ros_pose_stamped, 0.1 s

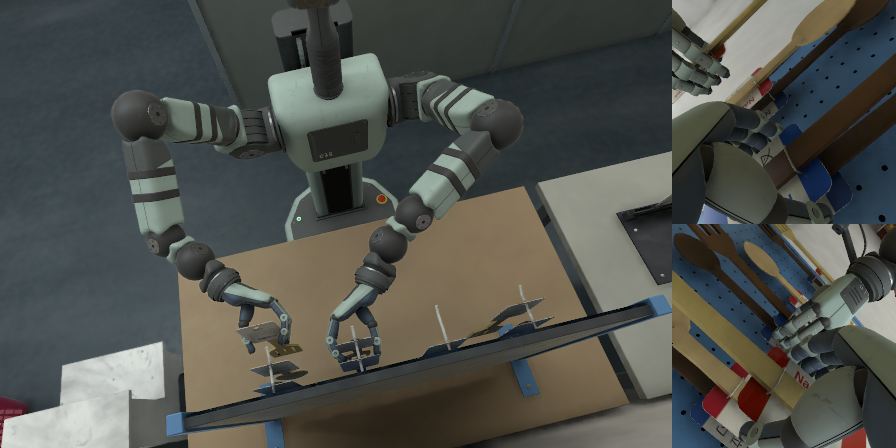R 579 -227 313, 99 3 -13, -4 100 -1, 45, tips 13 9 104, 18 70 105, 3 63 104, -10 66 102. L 632 -79 304, 99 -3 -16, 3 100 -2, 48, tips 13 -4 104, 18 -68 105, 4 -63 105, -10 -66 102. Base. Camera 722 -81 1044, -42 3 -91, 22 97 -7
right_pose: {position: {x: 0.5793, y: -0.2266, z: 0.3131}, orientation: {x: -0.017, y: 0.750, z: 0.008, w: 0.661}}
right_gripper: {position: 0.0451}
right_thumb: {thumb_x: 0.0131, thumb_y: 0.0088, thumb_z: 0.1042}
right_index: {index_x: 0.0179, index_y: 0.0700, index_z: 0.1054}
right_middle: {middle_x: 0.0033, middle_y: 0.0630, middle_z: 0.1045}
right_ring: {ring_x: -0.0105, ring_y: 0.0657, ring_z: 0.1019}
left_pose: {position: {x: 0.6323, y: -0.0794, z: 0.3036}, orientation: {x: 0.005, y: 0.760, z: -0.016, w: 0.649}}
left_gripper: {position: 0.0484}
left_thumb: {thumb_x: 0.0132, thumb_y: -0.0044, thumb_z: 0.1043}
left_index: {index_x: 0.0181, index_y: -0.0682, index_z: 0.1050}
left_middle: {middle_x: 0.0036, middle_y: -0.0625, middle_z: 0.1046}
left_ring: {ring_x: -0.0105, ring_y: -0.0655, ring_z: 0.1015}
base: {forward: 0.0000, left: 0.0000, turn_left: 0.000}

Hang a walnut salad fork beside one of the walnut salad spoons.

right_pose: {position: {x: 0.5792, y: -0.2265, z: 0.3133}, orientation: {x: -0.017, y: 0.750, z: 0.008, w: 0.661}}
right_gripper: {position: 0.0296}
right_thumb: {thumb_x: 0.0135, thumb_y: 0.0239, thumb_z: 0.1032}
right_index: {index_x: 0.0178, index_y: 0.0596, index_z: 0.1044}
right_middle: {middle_x: 0.0033, middle_y: 0.0606, middle_z: 0.1041}
right_ring: {ring_x: -0.0107, ring_y: 0.0627, ring_z: 0.1012}
left_pose: {position: {x: 0.6337, y: -0.0789, z: 0.3029}, orientation: {x: 0.003, y: 0.762, z: -0.019, w: 0.647}}
left_gripper: {position: 0.0485}
left_thumb: {thumb_x: 0.0131, thumb_y: -0.0054, thumb_z: 0.1045}
left_index: {index_x: 0.0177, index_y: -0.0689, index_z: 0.1050}
left_middle: {middle_x: 0.0036, middle_y: -0.0645, middle_z: 0.1046}
left_ring: {ring_x: -0.0105, ring_y: -0.0662, ring_z: 0.1015}
base: {forward: -0.0001, left: 0.0000, turn_left: 0.000}
